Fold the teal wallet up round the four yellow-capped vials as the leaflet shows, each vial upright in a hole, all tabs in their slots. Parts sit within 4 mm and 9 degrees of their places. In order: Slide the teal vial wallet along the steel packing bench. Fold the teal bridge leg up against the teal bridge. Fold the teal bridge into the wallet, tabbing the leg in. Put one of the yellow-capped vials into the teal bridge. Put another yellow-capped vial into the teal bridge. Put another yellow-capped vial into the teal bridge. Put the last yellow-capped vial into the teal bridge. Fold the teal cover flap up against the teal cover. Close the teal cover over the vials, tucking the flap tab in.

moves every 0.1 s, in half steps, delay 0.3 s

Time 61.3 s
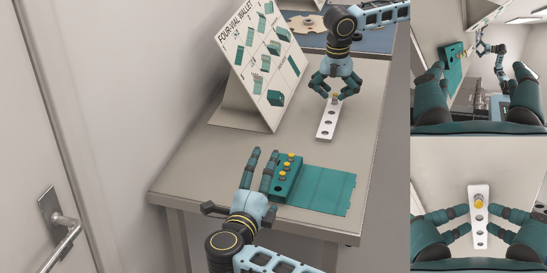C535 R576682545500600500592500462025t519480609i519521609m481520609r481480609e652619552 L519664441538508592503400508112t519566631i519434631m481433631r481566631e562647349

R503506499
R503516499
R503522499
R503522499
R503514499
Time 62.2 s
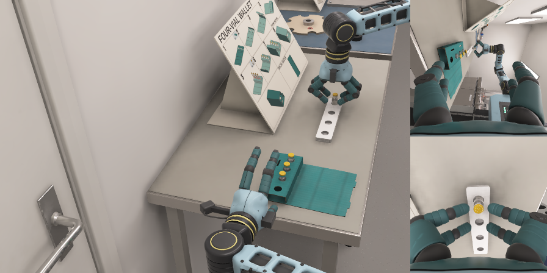C535 R576686545500600500592500462025t519480609i519521609m481520609r481480609e652619552 L519664441538508592503400508112t519566631i519434631m481433631r481566631e562647349

Rt500505500i500495500m500495500r500505500
hold
Rt500505500i500495500m500495500r500505500
Rt500505500i500495500m500495500r500505500
Rt500505500i500495500m500495500r500505500
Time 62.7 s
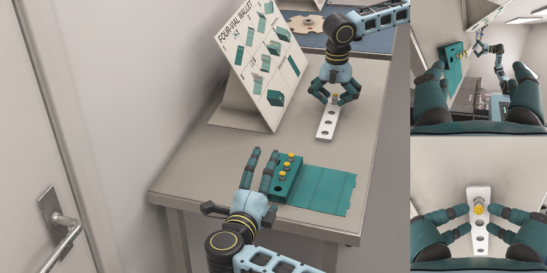C535 R576686545500600500592500462023t519481609i519520609m481519609r481481609e651619552 L519664441538508592503400508112t519566631i519434631m481433631r481566631e562647349

Rt500505500i500495500m500495500r500505500
Rt500499500i500500499m500495501r500505500
Rt500499499m500495500r500505500
Rm500495500r500505500
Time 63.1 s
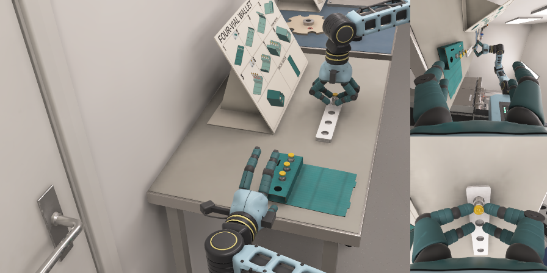C535 R576686545500600500592500462011t519487609i519514610m481513609r481487609e651619552 L519664441538508592503400508112t519566631i519434631m481433631r481566631e562647349

Rt500501499i500498499m500499499r500500499
Rt500503499i500496498m500498498r500502498
hold
R501496498t500503499i500496498
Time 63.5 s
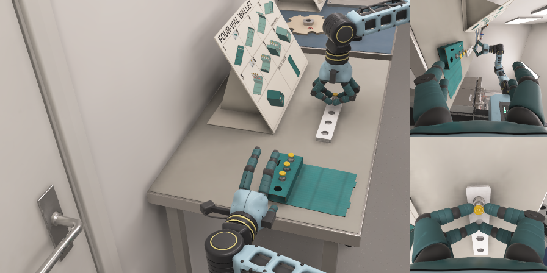C535 R576686545500600500592500462012t519486609i519515609m481508609r481493609e651619552 L519664441538508592503400508112t519566631i519434631m481433631r481566631e562647349

R503480499e504510497
R500460496
R491438478499502502500
R479430456497502501500
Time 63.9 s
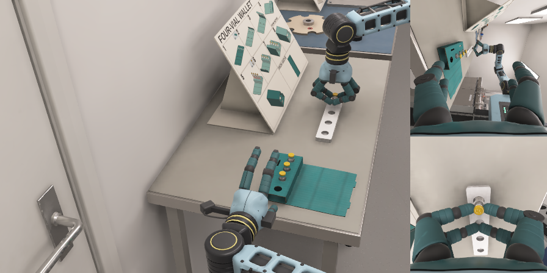C535 R576686545500600500592500462010t519488609i519514609m481507608r481493608e651619552 L519664441538508592503400508112t519566631i519434631m481433631r481566631e562647349

R461446425495500502500
R448470403493500501500
R440488386492500503500
R437494380491500505500
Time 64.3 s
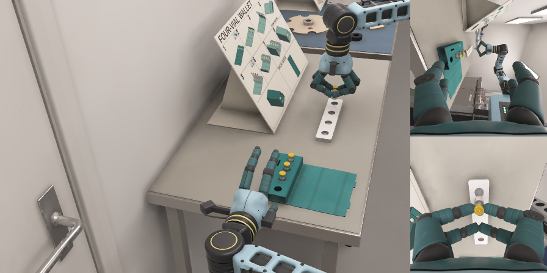C535 R575678542499600499592501461010t519488609i519514609m481507608r481493608e651620552 L519664441538508592503400508112t519566631i519434631m481433631r481566631e562647349

R438496378489500504500
R437496380489500504500
R437498380489500504500
R437498380488500505500e376458484
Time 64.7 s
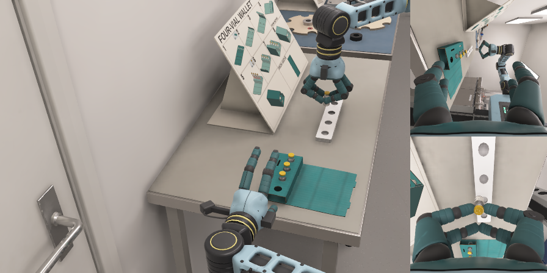C535 R565674525498600496592500461010t519488609i519514609m481507608r481493608e637615557 L519664441538508592503400508112t519566631i519434631m481433631r481566631e562647349

R438498378488500505500e376456472
R437496380488500505500
R437496380490500506500
R435496379490500506500
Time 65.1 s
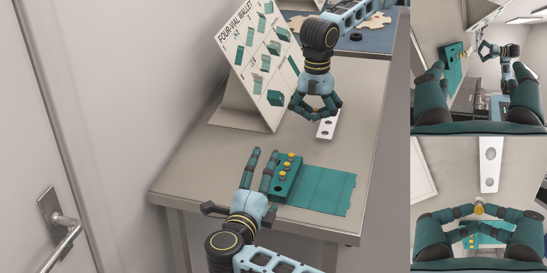C535 R554674505497600491592500461010t519488609i519514609m481507608r481493608e616608556 L519664441538508592503400508112t519566631i519434631m481433631r481566631e562647349

R435498379488500505500
R437498380488500505500e399484428
R438498382488500505500
R440498386490500506500
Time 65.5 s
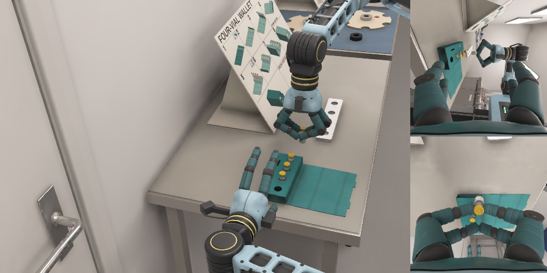C535 R543673485494599486592500461010t519488609i519514609m481507608r481493608e595602549 L519664440538508592503400508112t519566631i519434631m481433631r481566631e562647349

R449510404491500505500
R461524425493500505500
R476534455
R489534477
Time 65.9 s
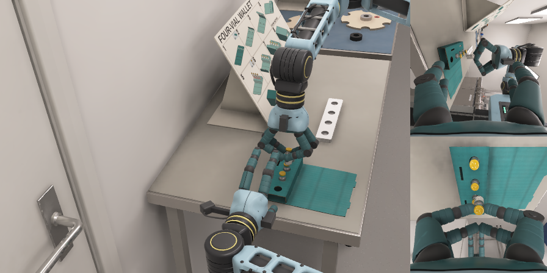C535 R532673466493598481592499461010t519488609i519514609m481507608r481493608e579600537 L519664440538508592503400508112t519566631i519434631m481433631r481566631e562648349

R497526492
hold
hold
hold
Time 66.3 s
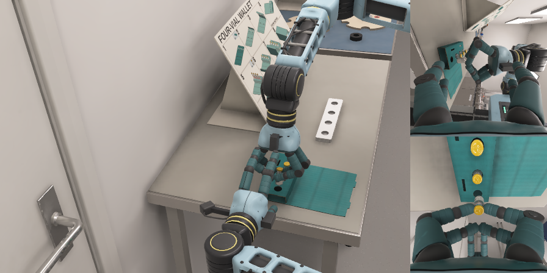C535 R526678456491597478592500461010t519488609i519514609m481507608r481493608e572603529 L519664440538508592503400508112t519566631i519434631m481433631r481566631e562647348

hold
hold
hold
R504500502
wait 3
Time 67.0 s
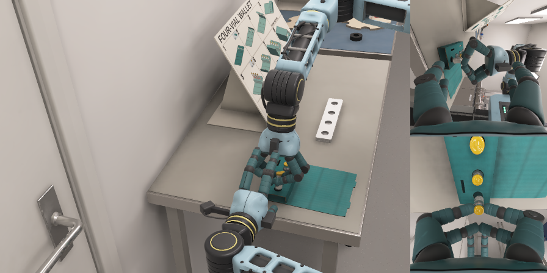C535 R526680455490597478592500461010t519488609i519514609m481507608r481493608e572604529 L519664440538508592503400508112t519566631i519434631m481433631r481566631e562648348

R501498503
R500498504
R501502507
R503506508
R504510506
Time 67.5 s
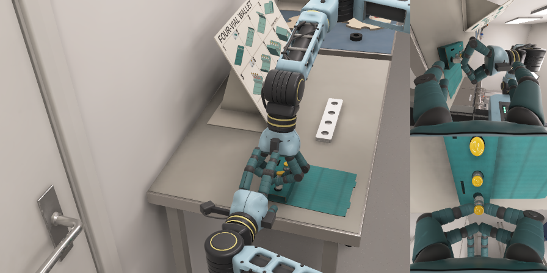C535 R526680456490597478592500461010t519488609i519514609m481507608r481493608e572604529 L519664440538508592503400508112t519566631i519434631m481433631r481566631e562648348

R504510506
R502512501506500496500
R502514496514500494500
R500518491522500491500e466494447
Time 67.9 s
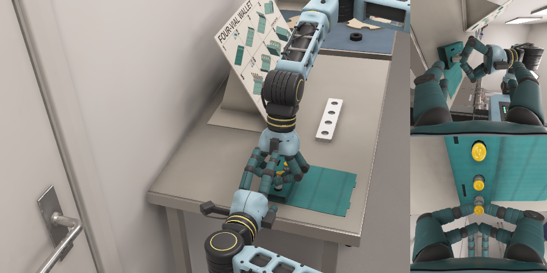C535 R526681457490597478592500461010t519488609i519514609m481507608r481493608e572604530 L519664440538508592503400508112t519566631i519434631m481433631r481566631e562648348

R498520490528500489500e462492437
R497520492529500490500
R498518495527500491500
R502512496
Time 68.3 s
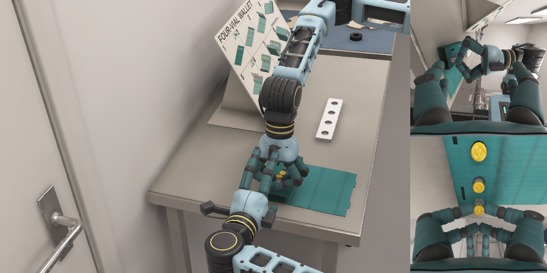C535 R526684457494599486592500461010t519488609i519514609m481507608r481493608e570604526 L519664440538508592503400508112t519566631i519434631m481433631r481566631e562647348

R503506499508500497500i500497499
Rt500501500i500499500m500499500r500501500
R502500501t500499500i500501500m500501500r500499500
Rt500496500i500503500m500504500r500496500
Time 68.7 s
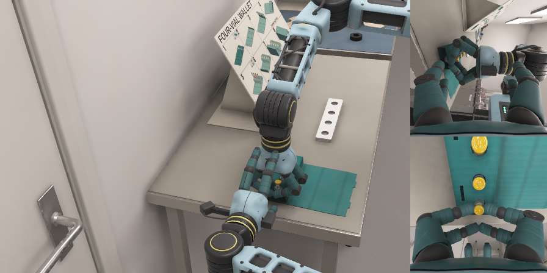C535 R526687456500600499592500461010t519488609i519514609m481507608r481493608e565604517 L519664440538508592503400508112t519566631i519434631m481433631r481566631e562647348

Rt500494500i500505500m500506500r500494500
Rt500491499i500509499m500512500r500488500
Rt500495499i500504499
Rt500498500
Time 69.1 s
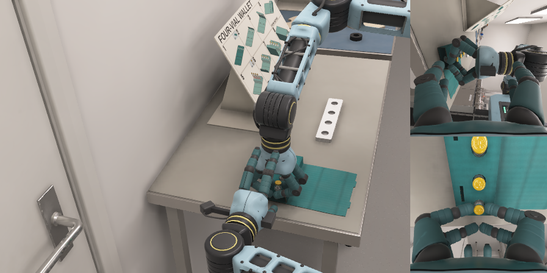C535 R526687456500600500592500461014t519485609i519516610m481509608r481491608e564604516 L519664440538508592503400508112t519566631i519434631m481433631r481566631e562647348

Ri500499500
hold
hold
R502478501t500497500i500504500m500504501r500496501
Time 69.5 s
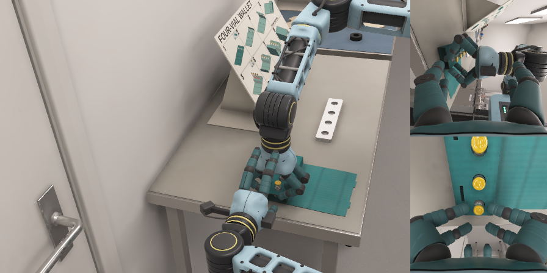C535 R526687456500600500592500461025t519479609i519521609m481520609r481481609e564604516 L519664440538508592503400508112t519566631i519434631m481433631r481566631e562647348

R506460501
R527456500501500503500t500497500i500503500r500496500
R555470501503500504500m500502500r500498500
R588488499505502509500e515476523
R613500498505502509500e516474521 L504498502
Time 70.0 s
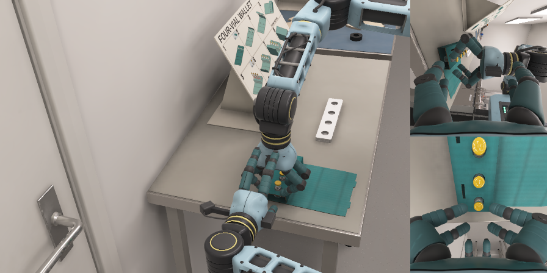C535 R526683456499600500592500461030t519477609i519523609m481523609r481477609e565603517 L519664440538508592503400508112t519566631i519434631m481433631r481566631e562647348

R626508497505500512500 L509498513
R628512498506500510500 L517500529
R616512499505500509500 L525500548
R601510499504500506500 L533500561499502502500
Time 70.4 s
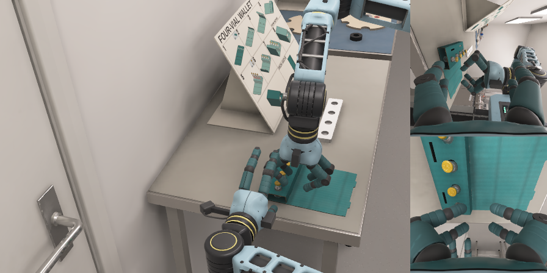C535 R540681455494600502592506461032t519476609i519524609m481524609r481476609e567598521 L519664440538508592503400508112t519566631i519434631m481433631r481566631e562647349

R574514499502500505500 L533500561
R552520499 L531498555
R527516500502500501500 L524498543
R513510500 L518498531
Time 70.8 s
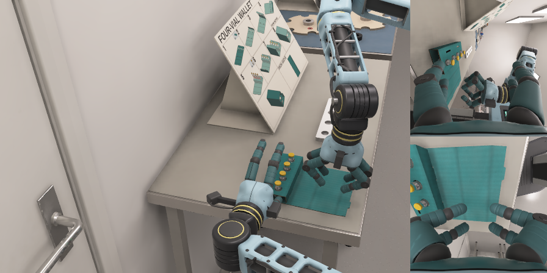C535 R559683455488599505591513461032t519476609i519524609m481524609r481476609e569596522 L523665448539509592504400508112t519566631i519434631m481433631r481566631e562649351

R504502500 L512500517
hold
L504500502
hold
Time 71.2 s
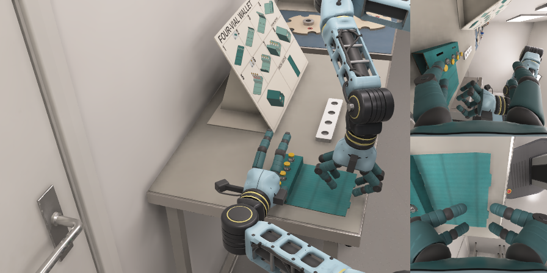C535 R563685455487599505591514461032t519476609i519524609m481524609r481476609e568597521 L527664455539509591504400508112t519566631i519434631m481433631r481566631e562650354

hold
R502508501e498498499 L502506501
R502518501 L502514501
R502528501 L502520501
R502532501 L502522501
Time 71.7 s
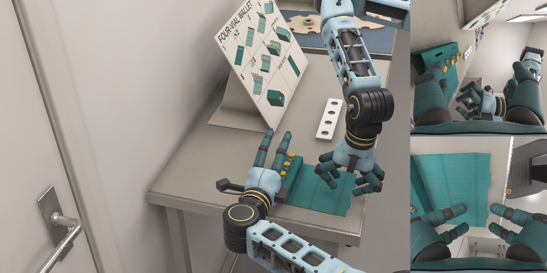C535 R563685455487599505591514461032t519476609i519524609m481524609r481476609e568597521 L527665456539509592504400508112t519566631i519434631m481433631r481566631e562650354

R500530500 L502522501
R499524502 L503520499
R497518501 L504516500i500498500
R496512503 L504512502i500495499m500495498
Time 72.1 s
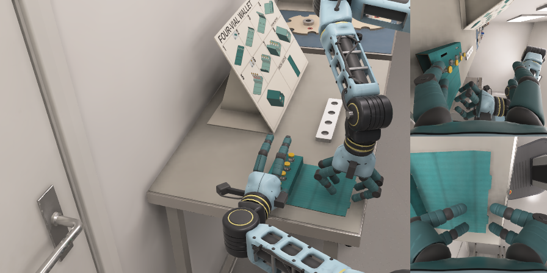C535 R563690455487599506591514461032t519476609i519524609m481524609r481476609e567599520 L527668456539509592504400508112t519566631i519435631m481435632r481566631e562651355

R496506503 Li500492498m500492497
R496502504 Li500490497m500490496
R493502505 Li500489496m500489495
R490500506 Li500488495m500487495
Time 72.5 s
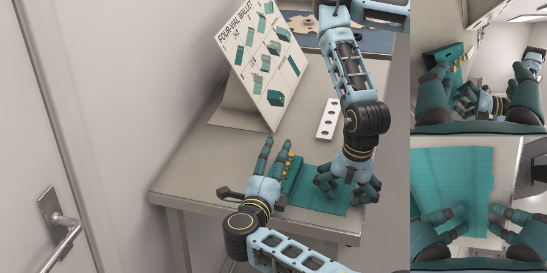C535 R563693455487599506591514461032t519476609i519524609m481524609r481476609e566601519 L527670456539509592504400508109t519566631i519441633m481441634r481566631e562652356

R493496505 Li500486494m500486494
R496490504501502503500 Li500485494m500485494
R496482504502502505500m500499500 Li500484493m500484493
R496472504 Li500484493m500483493
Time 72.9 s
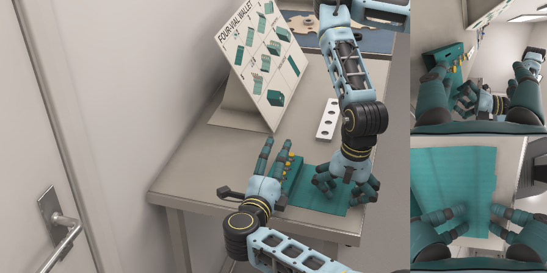C535 R562693456488599505591513461032t519476609i519524609m481525609r481476609e566601520 L527669456539509592504400508110t519566631i519440633m481440633r481566631e562652356

R493462505504500506500m500497499 Li500483492m500483492
R488454505503500508500 Li500482492m500482492
R480450508m500496498 Li500482492m500481492
R474448512 Li500481491m500481491
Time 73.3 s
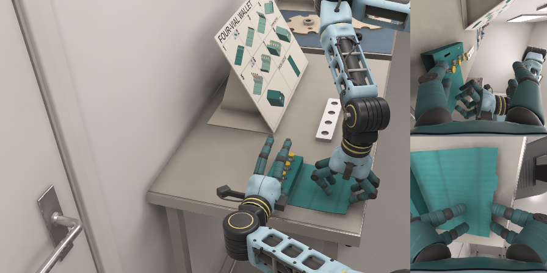C535 R561690456486599506591516461032t519476609i519524609m481526610r481476609e567600520 L527669456539509592504400508111t519566631i519439633m481439633r481566631e562652356

R466450515m500495497 Li500481491m500480491
R461456516m500494497 Li500481490m500480490
R466472515m500494496 Li500480490m500479490
R478486509 Li500480490m500479489
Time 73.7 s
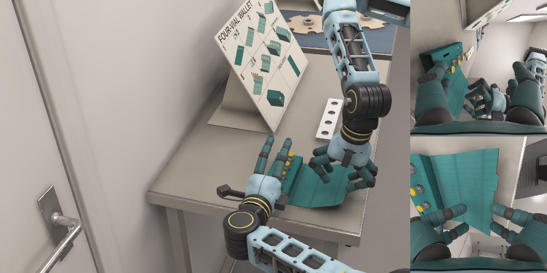C535 R559681457483598507590519462032t519476609i519524609m481527611r481476609e569595522 L527669456539509592505400507112t519566631i519438632m481438632r481566631e562652356

R500502500m500495498e497492492 Li500479490
R520512492 Li500479489m500478488
R537526485m500497500 Li500478489
R545540482m500499501 Li500478488m500477488
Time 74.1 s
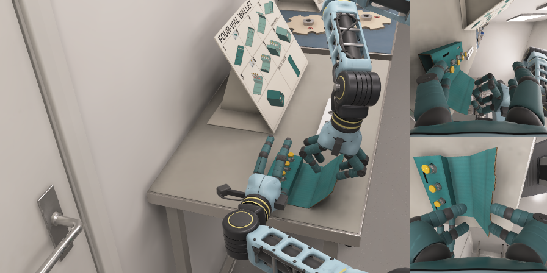C535 R555676459483598507590519462032t519476609i519524609m481523607r481476609e572593525 L527669456539508592504400507112t519566631i519437632m481437632r481566631e562652356

R547558481m500503502 Li500477488
R542568483 Lm500476488
R527562491502500501500 Li500477487m500476487
R507546499501500503500m500502501 Li500477487
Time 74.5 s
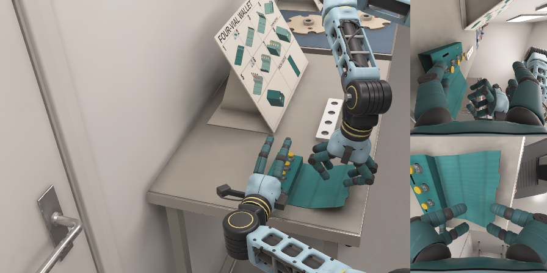C535 R560681456482598507590519461032t519476609i519524609m481521607r481476609e569593522 L527668456539508592504400507112t519566631i519437632m481437632r481566631e562652356

R488524507 Lm500476486
R479512512 Li500476487m500475485
R479506512495500491500 Li500476486m500475484
R482506509491500478500 Li500476486
